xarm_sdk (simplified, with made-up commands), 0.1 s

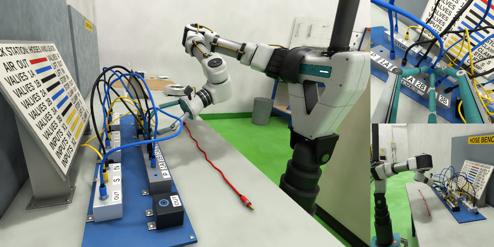R 613 -76 95, 87 11 -48, 12 -99 0, 7, tips 0 -16 199, 5 4 197, -6 4 197. Base. Camera 682 523 354, -29 -89 -35, -96 29 6
arm.set_servo_cartesian([613.3, -75.9, 94.6, -179.9, -61.5, 6.9])
arm.set_gripper_position(33)
arm.move_thumb(0.0, -16.1, 198.9)
arm.move_index(4.6, 3.9, 197.3)
arm.move_middle(-5.9, 3.9, 196.9)
base.move(0.0, 0.0, 0.0)

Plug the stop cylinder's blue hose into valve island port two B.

arm.set_servo_cartesian([616.0, -76.1, 92.3, -180.0, -61.8, 7.0])
arm.set_gripper_position(43)
arm.move_thumb(0.0, 8.9, 189.8)
arm.move_index(1.4, -12.1, 193.2)
arm.move_middle(-1.8, -11.2, 192.9)
base.move(0.1, -0.1, 0.0)
